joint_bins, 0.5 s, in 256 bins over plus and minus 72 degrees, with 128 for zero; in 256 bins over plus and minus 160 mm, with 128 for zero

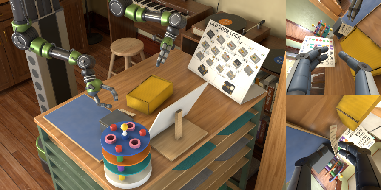R joints -19 -9 91 -35 -62 -2, 556 -144 72, 89 10 -45, 26 69 68, 26, tips 0 -22 145, 12 21 147, -12 21 147. L joints 9 27 67 34 -105 -58, 647 118 201, 28 -88 -37, -54 18 -82, 27, tips 0 22 146, 12 -21 146, -12 -22 147. Torso joints 788. Base. Camera 1597 -1097 1160, -53 60 -60, 77 64 -4

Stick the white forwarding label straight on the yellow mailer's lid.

129 128 127 127 130 129 52 128 128 128 128 128 128 128 128 128 130 128 134 120 136 81 55 128 128 128 128 128 128 128 128 128 128 128 128 128
